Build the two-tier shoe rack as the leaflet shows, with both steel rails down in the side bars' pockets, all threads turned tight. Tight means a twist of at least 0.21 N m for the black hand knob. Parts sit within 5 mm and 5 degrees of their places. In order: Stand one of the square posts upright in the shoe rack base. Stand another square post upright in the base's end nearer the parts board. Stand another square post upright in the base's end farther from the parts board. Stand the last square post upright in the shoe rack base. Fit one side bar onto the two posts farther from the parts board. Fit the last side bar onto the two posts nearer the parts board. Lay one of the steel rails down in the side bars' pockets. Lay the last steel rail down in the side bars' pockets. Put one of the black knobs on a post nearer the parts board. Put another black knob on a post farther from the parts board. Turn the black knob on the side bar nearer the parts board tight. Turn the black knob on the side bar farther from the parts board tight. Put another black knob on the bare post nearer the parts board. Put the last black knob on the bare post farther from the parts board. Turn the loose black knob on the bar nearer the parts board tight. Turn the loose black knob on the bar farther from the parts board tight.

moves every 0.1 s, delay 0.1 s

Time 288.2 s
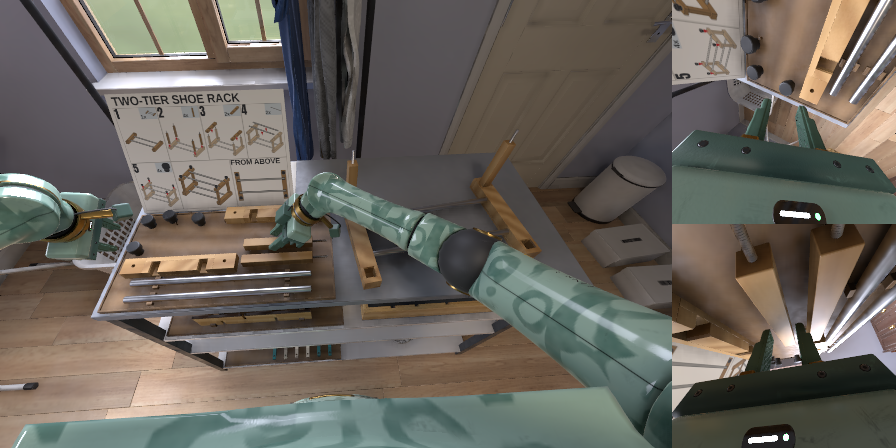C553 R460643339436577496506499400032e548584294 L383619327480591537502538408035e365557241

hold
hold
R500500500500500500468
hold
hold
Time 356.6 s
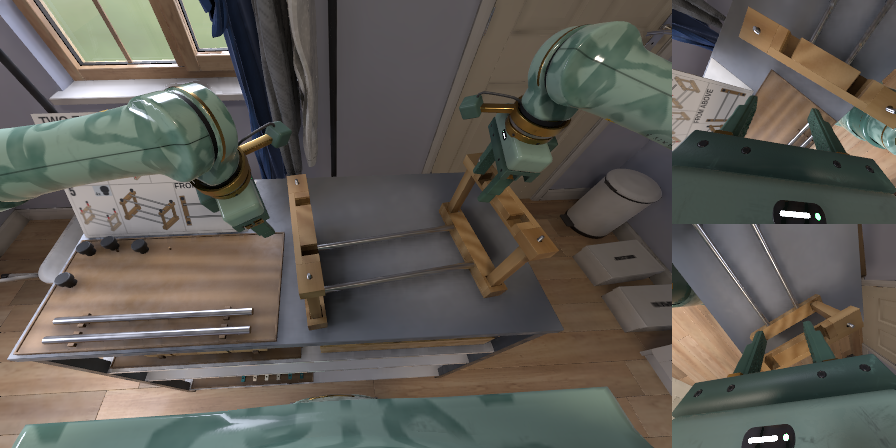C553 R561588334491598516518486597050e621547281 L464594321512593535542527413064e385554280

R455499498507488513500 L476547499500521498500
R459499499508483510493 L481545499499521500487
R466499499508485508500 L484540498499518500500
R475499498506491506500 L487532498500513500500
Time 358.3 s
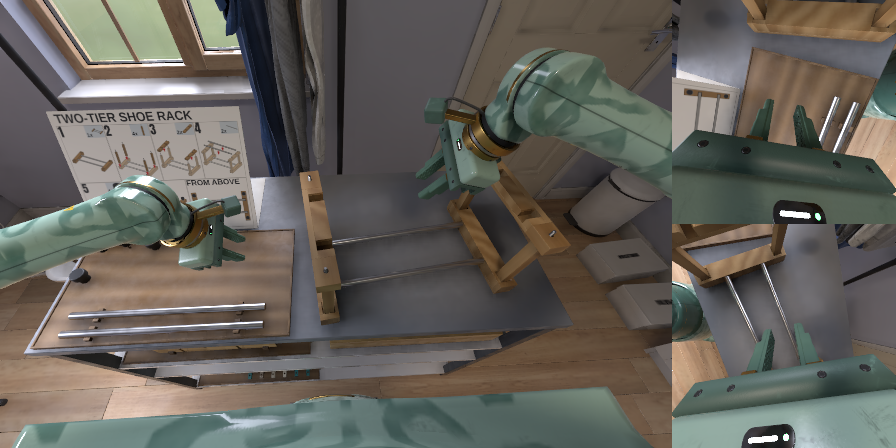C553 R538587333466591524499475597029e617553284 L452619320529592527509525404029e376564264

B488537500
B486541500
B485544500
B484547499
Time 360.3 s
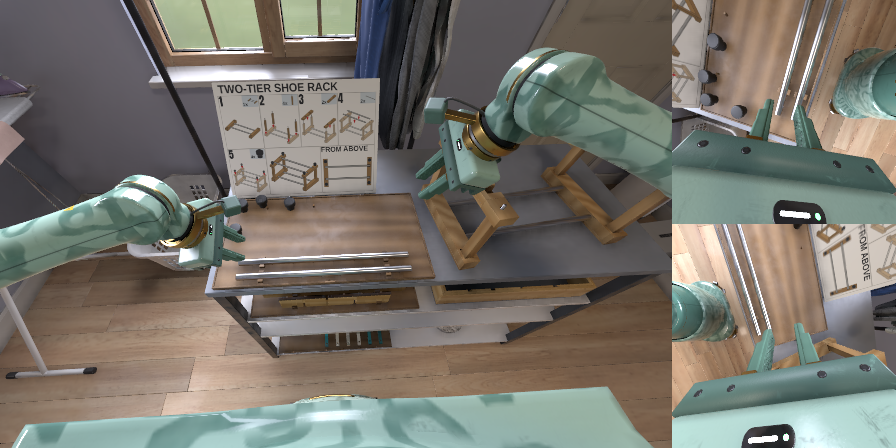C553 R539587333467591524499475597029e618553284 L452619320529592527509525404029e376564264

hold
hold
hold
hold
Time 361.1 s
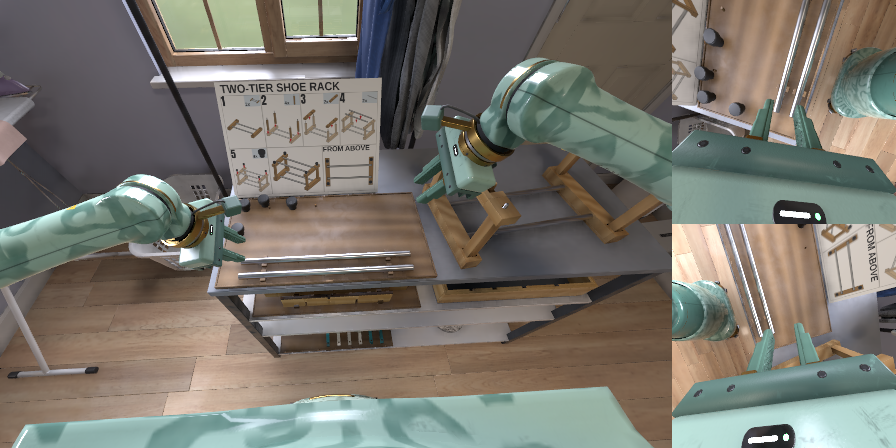C553 R538595333467592519498479598029e616556284 L452621319529593522508521403029e376564265

R497556498490499499500 L500514496490502499500
R498561497489498498500 L500514496489501499500
R498558497490498498500 L500512497490501499500
R498547498492499499500 L501510497492501499500
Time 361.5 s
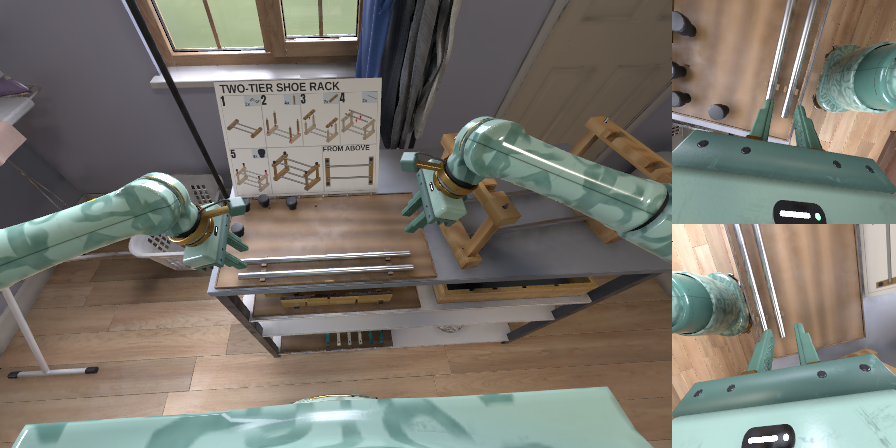C553 R537619332468595504496494600029e611567284 L452627318531595508506506400029e379566267

R499535498494499499500 L500508497494501500500
R500520498 L500505498496501500500
R500508499 L500502499
hold
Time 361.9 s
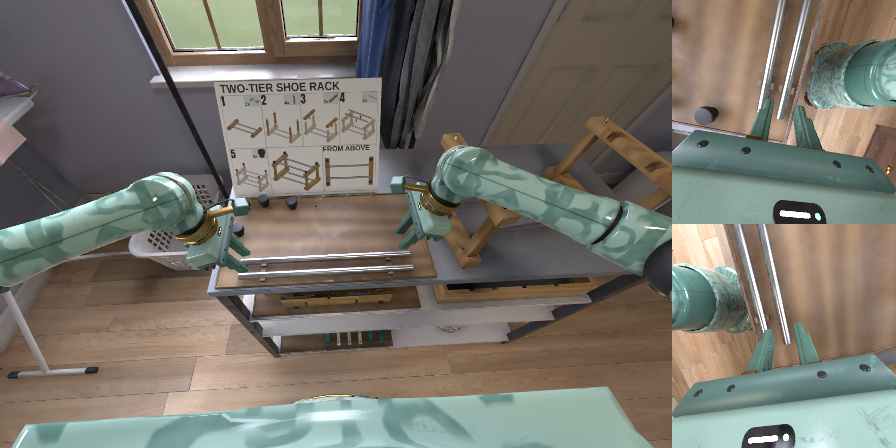C553 R537629332469595498495500600029e608571285 L452629317531595501505500400029e380566269

hold
hold
R485501499500500501500 L515501500500500499500
R469502498499501502500 L531502501500500498500
R460503497499501502500 L540503501500500498500
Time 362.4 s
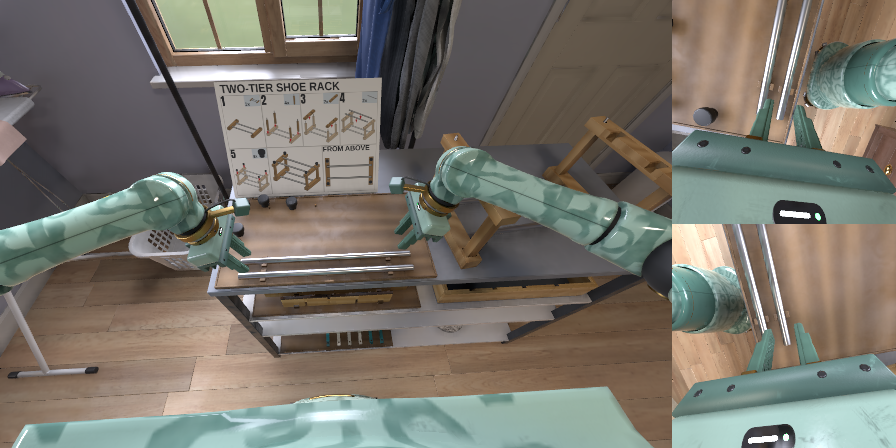C553 R532630331468595498495500600029e604572287 L456630317532595501505500400029e384568272

R459503497500500502500 L541503501500500498500
R458503497500500502500 L542503501500500498500
R459503497500500502500 L542502501500500498500
R460504496500500502500 L540503501500500497500
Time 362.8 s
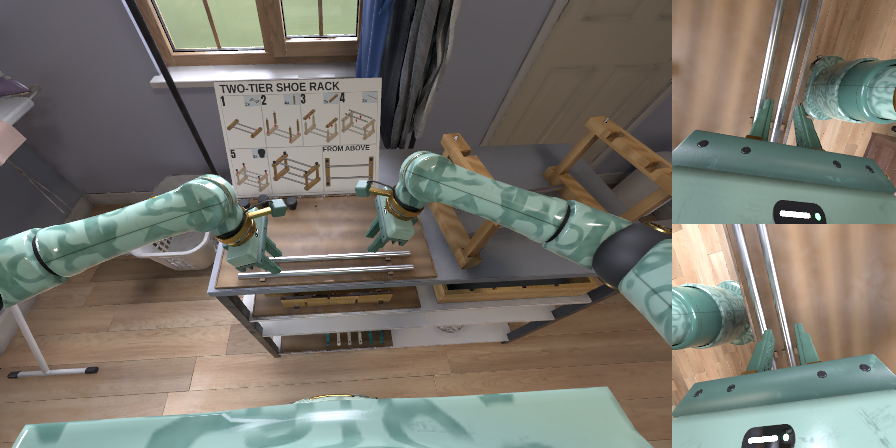C553 R515631330466594498495501600029e593576292 L473631318534594501505499400029e394573279

R462506496500501503500 L538505501
R472511497 L527510500
R485516498 L516515500501500499500
R495518499 L506518500
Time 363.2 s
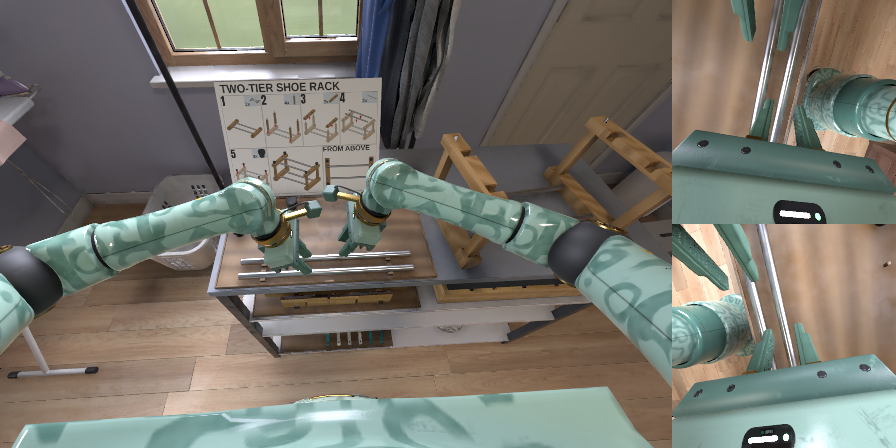C553 R502635329463593498496501600029e584580293 L487634318536593501505499400029e403578283

R498518500 L502518500
R500516500 L500517500
R501515500 L500515500
R500510499 L499509500
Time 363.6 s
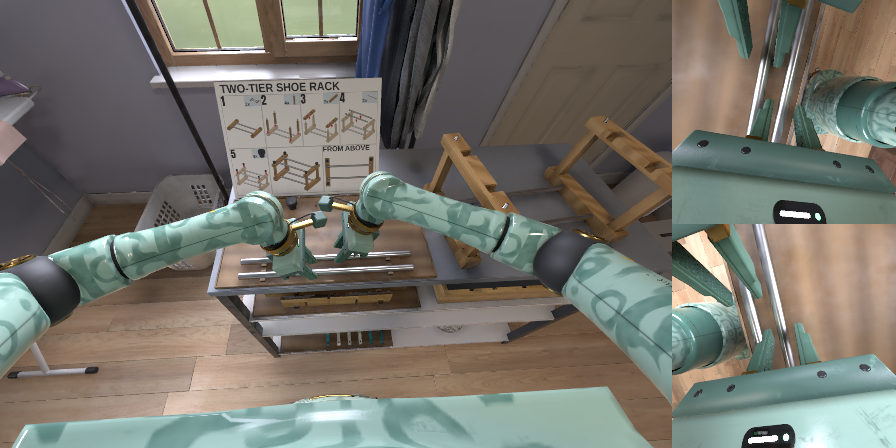C553 R501642329463593498496501600029e582583292 L488642318537593501505499400029e405581281

L500504499
hold
hold
R500500500500500500471 L500499500500500500471
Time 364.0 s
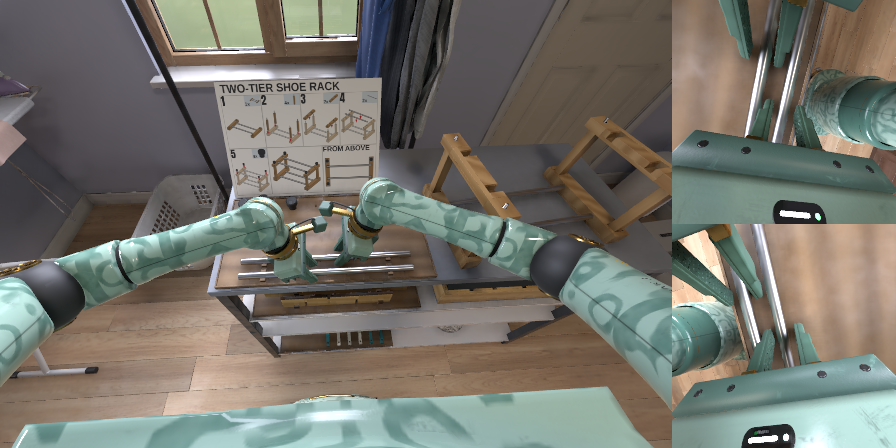C553 R501644329463593498496501600029e581584291 L488644318537593501505500400029e405582281

hold
hold
hold
R500499501501500500500
hold
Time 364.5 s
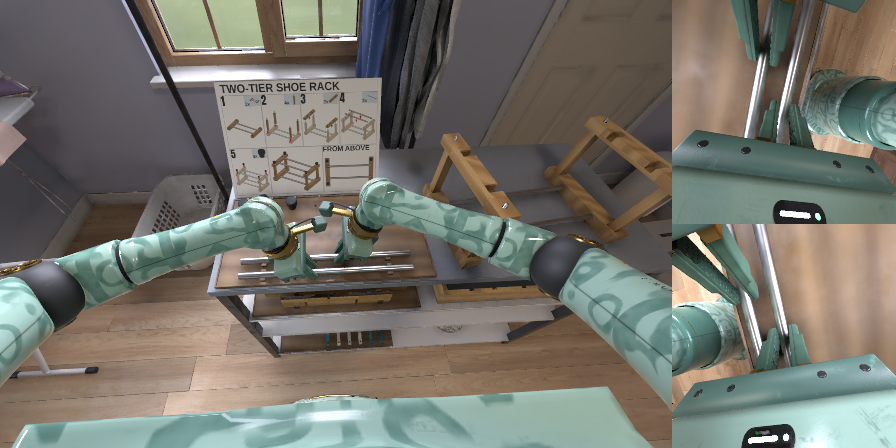C553 R501644329463593497496501600015e581584291 L488644318537593502505500400016e405582281

hold
R501482504 L500482496
R503464508 L501464492
R510449509500499500500 L504450492500499500500
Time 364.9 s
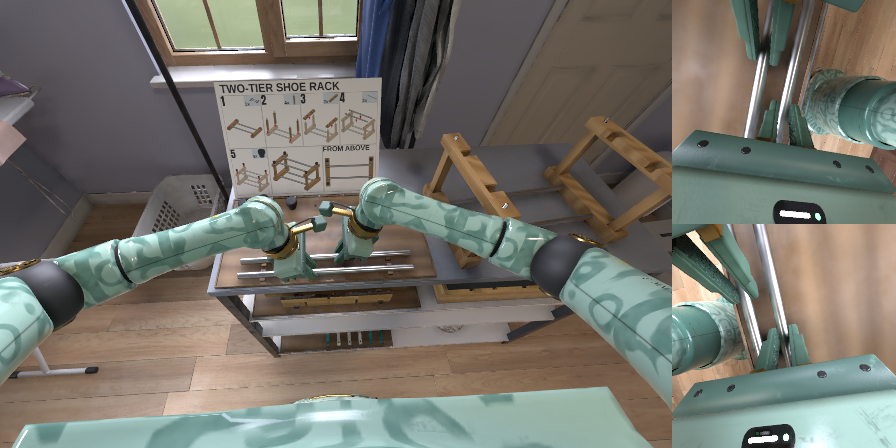C553 R501640330463593498496500600015e583581293 L488639317537593502505500400016e403579281

R520443507 L507444495500498500500
R527441506499498501500 L509441498500497500500
R532441506499497501500 L510440499500497499500
R533440505499497500500 L511440499500497499500
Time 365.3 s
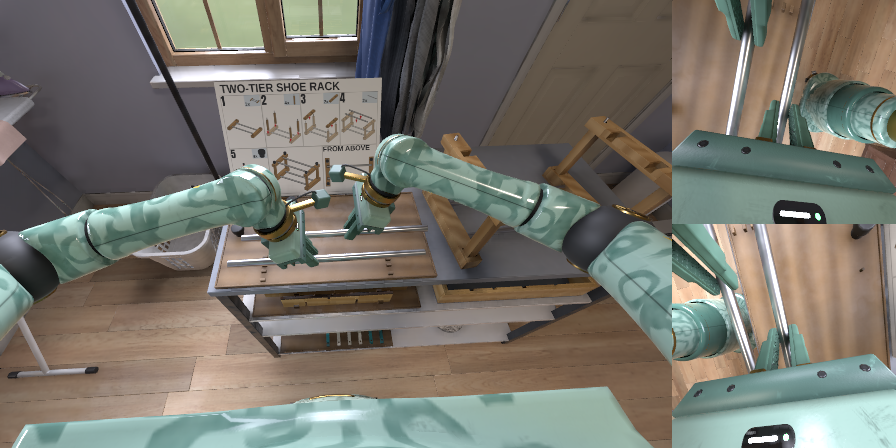C553 R510617333463593497493501600015e593568296 L490617316537593503509500400015e402567288

R534440505499497500500 L511441499500497499500
R539446506499497500500 L512446498500497500500
R546451509 L514452497500497500500
R554463512500498500500 L517464496500497499500
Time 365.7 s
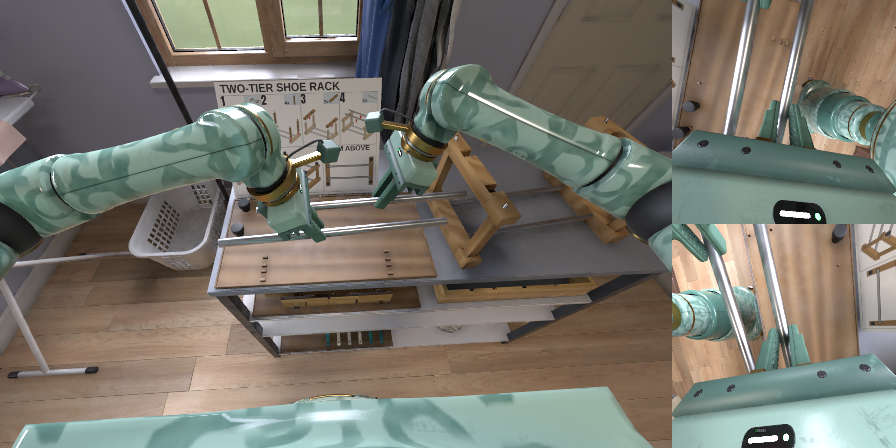C553 R525594336463593495489501599015e604554295 L495594316537593505513501401015e406553296

R559476515500497500500 L518477495500498499500
R563488517500497500500 L520489493
R564497518501498500500 L520497493500499500500
R565501518501498500500 L520501493e517504506
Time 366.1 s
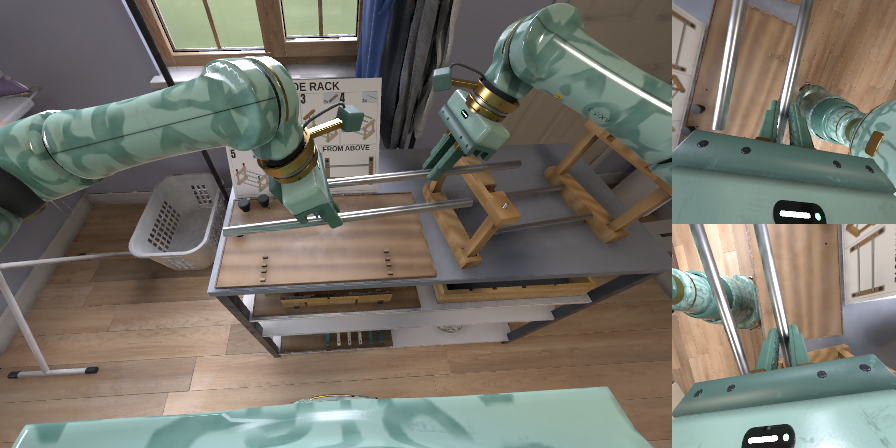C553 R549586342463593494485501599015e614549288 L502586313537593506516501401015e412548300

R563501517501498500500 L519502493499499499500
R553501514 L516502494499499499500
R542501511501499499500 L512501495
R523500506 L506500497
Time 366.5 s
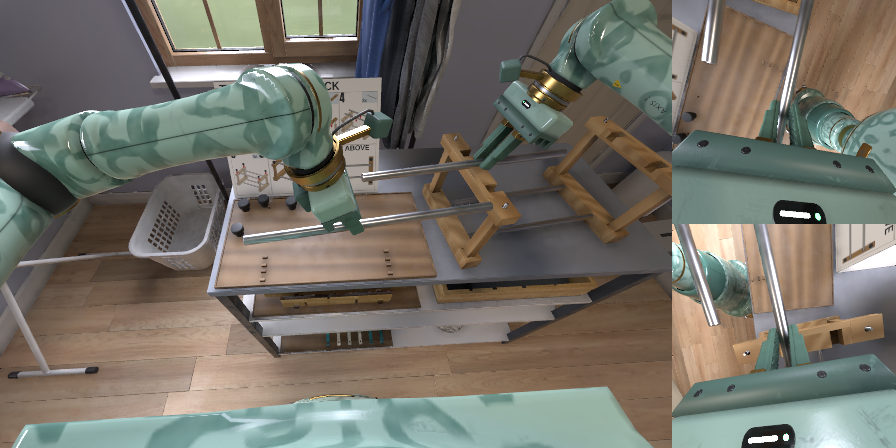C553 R574587349463593493483500599015e617548285 L510587311537593506518500402015e418549301

R508499502 L502499498
hold
hold
hold
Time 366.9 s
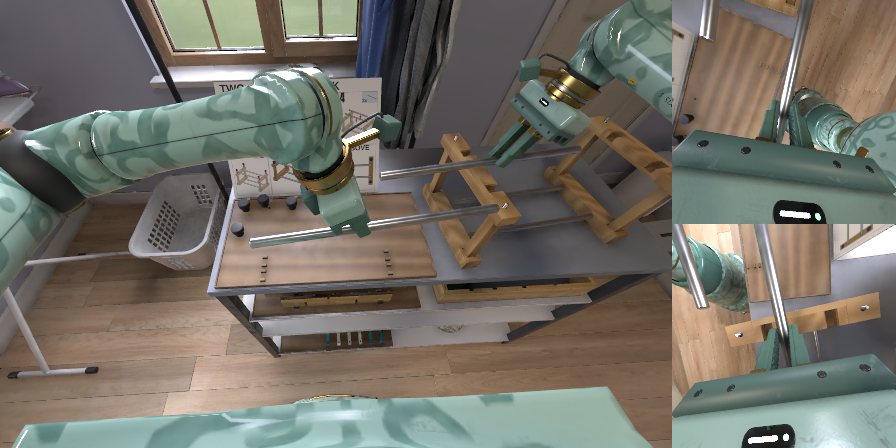C553 R578587350464593494482500598015e618548285 L511587310537593506517500402015e419549302

R500499499500500501500 B502495500
B505486500
R501500500 B509475500
B512464499
